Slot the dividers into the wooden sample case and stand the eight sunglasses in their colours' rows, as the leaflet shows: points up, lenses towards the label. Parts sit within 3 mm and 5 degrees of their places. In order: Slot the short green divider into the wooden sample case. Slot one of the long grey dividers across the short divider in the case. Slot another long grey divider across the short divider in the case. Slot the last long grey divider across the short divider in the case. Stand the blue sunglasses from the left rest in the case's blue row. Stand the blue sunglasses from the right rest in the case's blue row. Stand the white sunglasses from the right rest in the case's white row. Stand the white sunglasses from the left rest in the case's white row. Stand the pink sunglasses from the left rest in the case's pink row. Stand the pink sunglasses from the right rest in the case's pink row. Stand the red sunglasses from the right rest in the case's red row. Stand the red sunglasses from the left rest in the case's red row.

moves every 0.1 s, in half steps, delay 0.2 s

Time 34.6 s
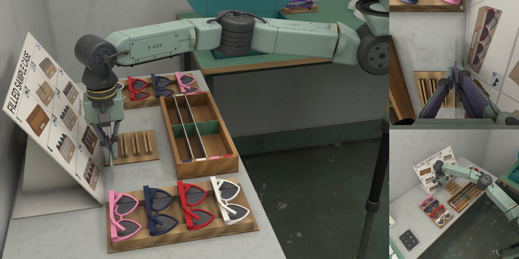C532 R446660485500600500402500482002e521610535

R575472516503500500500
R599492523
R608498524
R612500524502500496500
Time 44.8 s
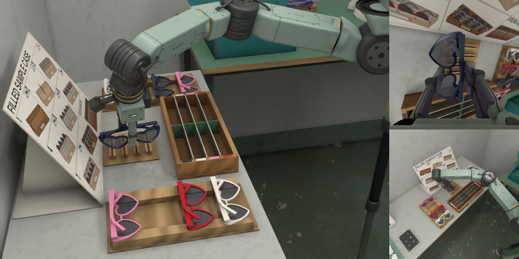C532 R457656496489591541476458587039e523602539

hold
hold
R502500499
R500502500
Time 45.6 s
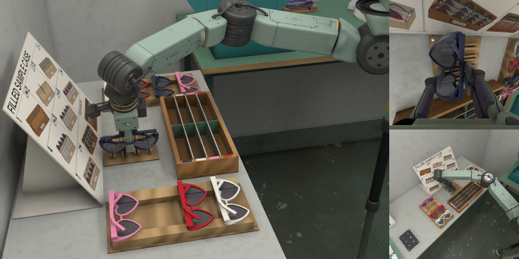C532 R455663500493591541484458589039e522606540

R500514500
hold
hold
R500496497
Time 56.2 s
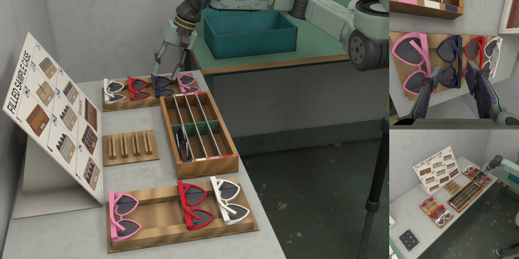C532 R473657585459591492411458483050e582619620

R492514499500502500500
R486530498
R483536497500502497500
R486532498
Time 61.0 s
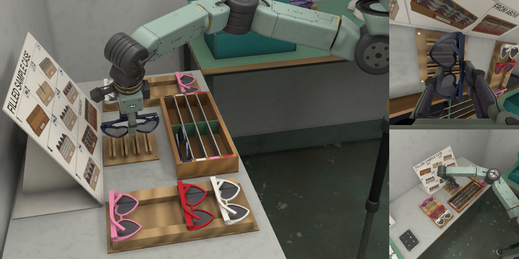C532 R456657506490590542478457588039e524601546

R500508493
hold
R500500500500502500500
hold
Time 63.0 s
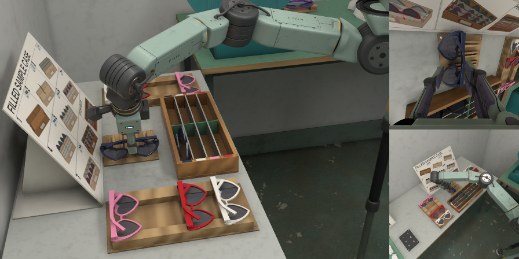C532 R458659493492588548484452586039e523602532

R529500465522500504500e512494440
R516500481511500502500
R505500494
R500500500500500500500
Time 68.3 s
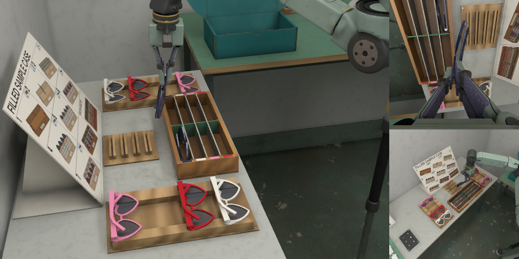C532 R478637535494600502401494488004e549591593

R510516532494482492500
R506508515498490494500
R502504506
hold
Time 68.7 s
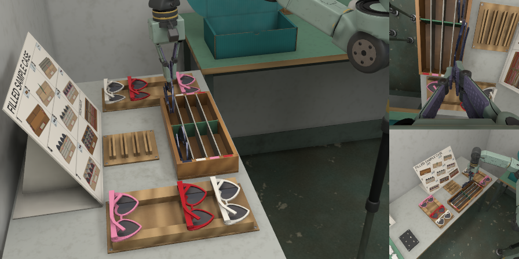C532 R480640544502600495404501471004e552596597

hold
R502518499501500502500
R503536498
R503542500
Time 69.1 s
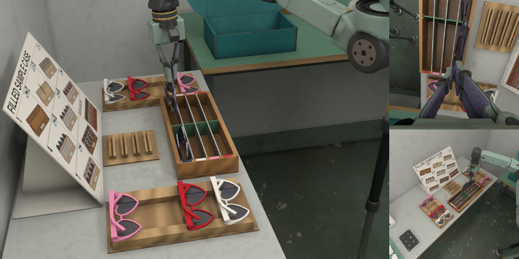C532 R480641545504600495405502469004e551596598

R500536500
R499534498
R497538500
R497538500
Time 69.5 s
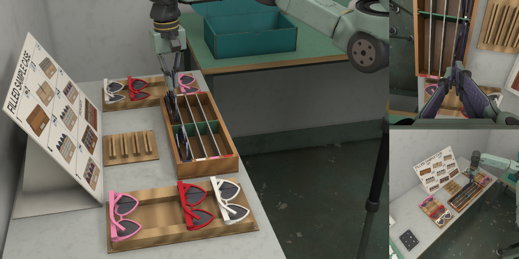C532 R481648545503600496405502469004e552600599

R500536500
R500524500
R500512500501500502510
R500504500500500500509
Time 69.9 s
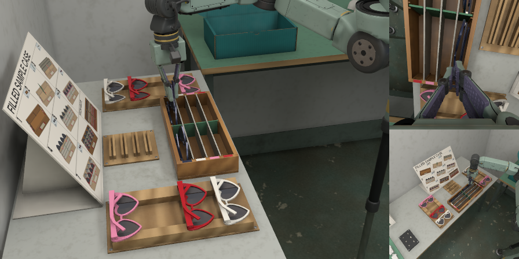C532 R480655544504600496405502469004e551603600

R500502500500500500500
hold
hold
hold
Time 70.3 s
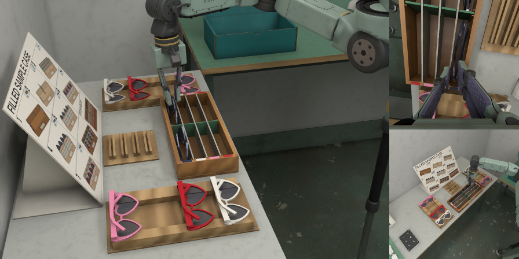C532 R480657544503600496405502469015e551604600

R498474501
R492452506500502503535
R467454526498504511500
R443474548497506520500
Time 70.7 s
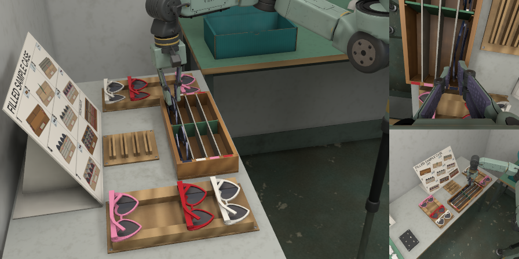C532 R480656545503600496405502469015e551603600

R425492563496508525500
R419500565496510530500
R417504563496510530500
R419508565498508528500
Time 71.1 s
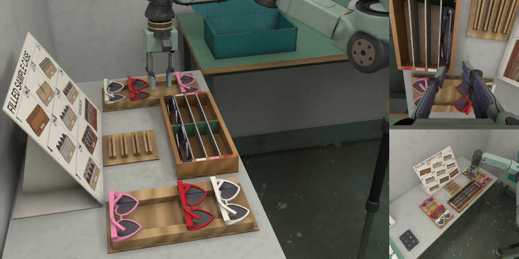C532 R470649553492599494404490473038e553602601

R417514566497508527500
R419520565496508525500
R423524561496508522500
R433526555498506518500
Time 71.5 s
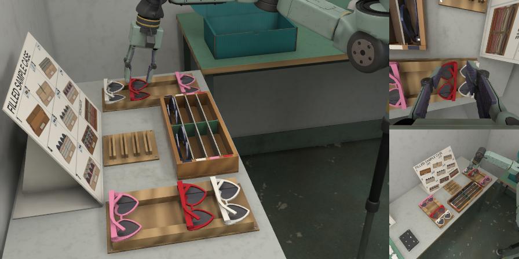C532 R454651566473596493406472479050e553606603

R445524544500504514500
R460520531500502510500
R479512515500502507500
R492506506
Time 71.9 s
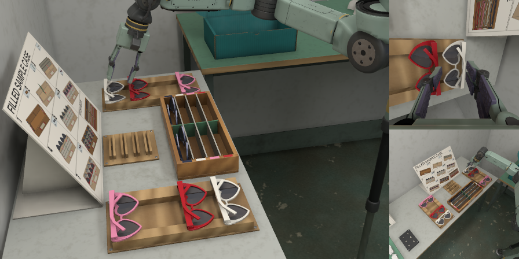C532 R440655577461592492410460483050e551612602

hold
R500500500
hold
hold
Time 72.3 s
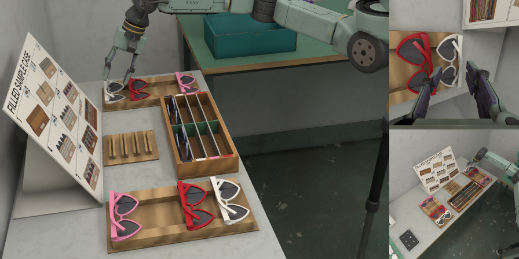C532 R437657579458591493411458484050e550613601

hold
R500498497
hold
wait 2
R491518501
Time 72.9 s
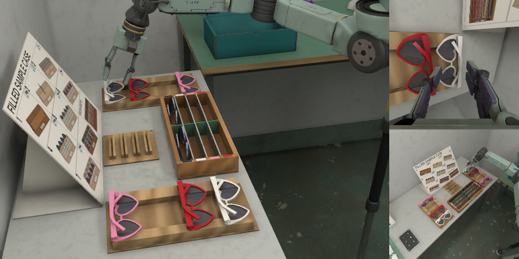C532 R437657579458591493411458484050e551613601

R486534500
R482540498
R483534497
R486530498
R487528499
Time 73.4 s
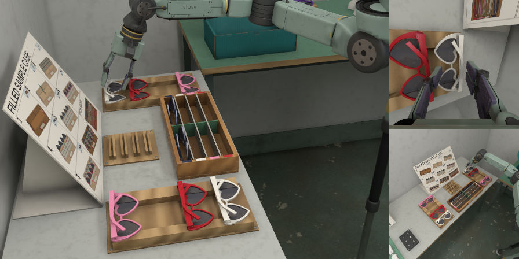C532 R435662579459591492411458484050e549616600

R492518499
hold
hold
R500500500500500500480
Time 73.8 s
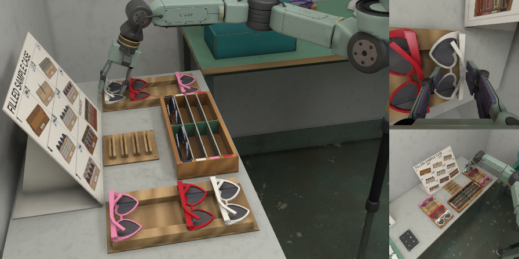C532 R432667578458591493411458484050e547618598

R500500500
hold
hold
hold
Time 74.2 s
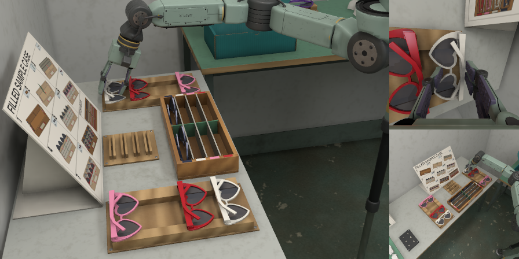C532 R432667578458591493411458484044e547619598

hold
hold
hold
hold
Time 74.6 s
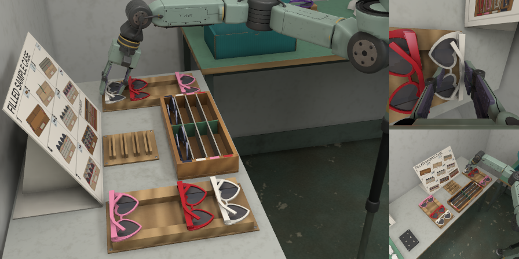C532 R432667578458591493411458484040e547618598

hold
R500470500500504500500
R500440500500508500500
R501414494500514500500
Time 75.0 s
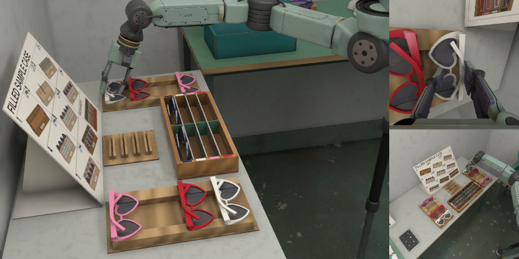C532 R432667578459591493411458484039e547618598

R504414485500520500500
R509436464500530500500
R515468445500536500500
R519492433500540500500
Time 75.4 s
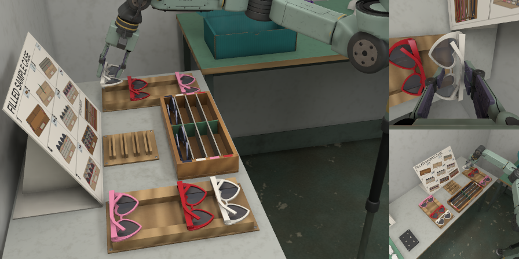C532 R433651576458591497410457495039e546610597

R520498432500540500500
R521500429500540500500
R521500429500540500500
R519500430499540498500
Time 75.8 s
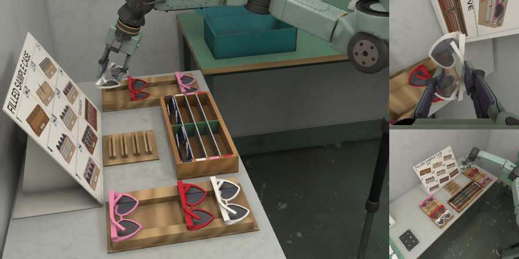C532 R437649563458590510412457520039e545604594

R521500429499540498500
R522500431500540500500
R520500432502540499500
R520500432500540500500
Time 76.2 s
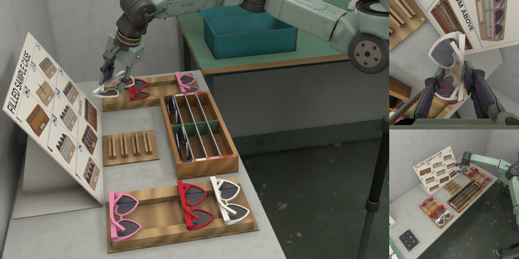C532 R441649549463591520421458544039e540599586

R521500429499540498500
R521500429500540500500
R521498429500540500500e467504433
R522500428500540500500
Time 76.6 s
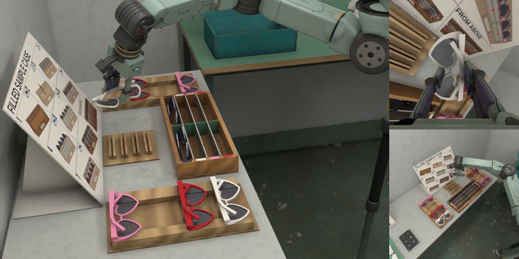C532 R445649535470591530436458565039e534597575

R522502428500540500500
R522510428500540500500
R523522422500540500500
R523542422502536499500
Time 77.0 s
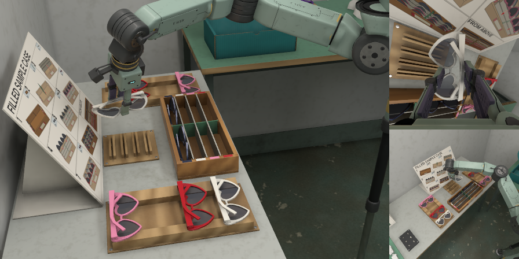C532 R450649520480591537457458580039e528598561

R521554426502532499500
R517554441500524500500e488522445
R513546456498518501500e494510460
R507524478e499498481
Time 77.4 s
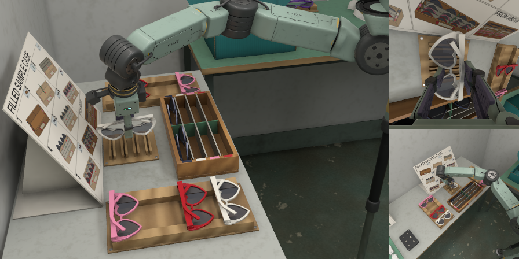C532 R454658505490590542478457588039e523602546

Re498500494
hold
hold
hold
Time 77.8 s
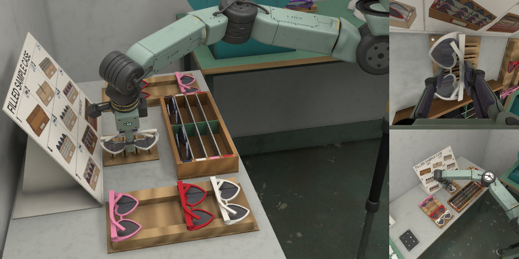C532 R455662500492591542484458589039e523603540

hold
R500510500499502498500
R498520501
R498526501497502500500
R498524501497500500511
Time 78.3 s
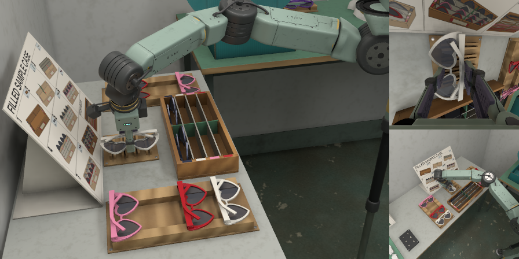C532 R455663500493591541484458589039e522604540

hold
hold
R500500500
R502498499
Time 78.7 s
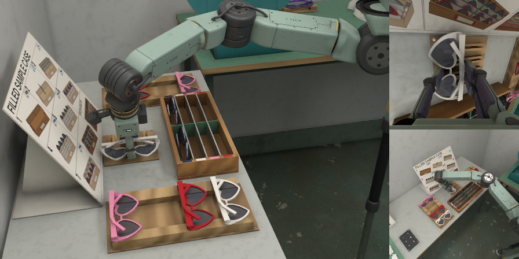C532 R455667501493591540484459590047e522606541

R501482492
R503464483501500502472
R509456471506500501500
R517462466511500502500
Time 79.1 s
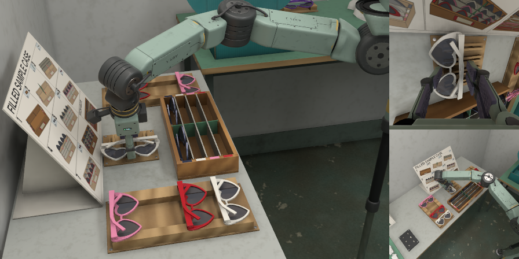C532 R455665500493591540484459590050e522606541

R526480457521500502500
R534494454528500505500e506482429
R535500453529500506500e507484424
R533498457528500505500e511486426
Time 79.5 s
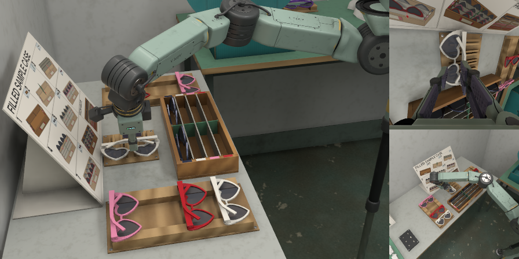C532 R459659492492587549484450585023e523602533

R528500463522500504500e511494436
R520500473517500503500e510496451
R511500485510500503500
hold
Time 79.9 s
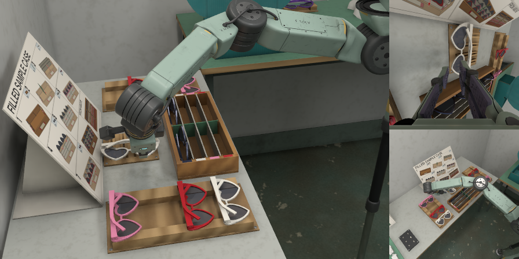C532 R466659484489576564486435575023e525599518

hold
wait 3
R500502503
hold
hold
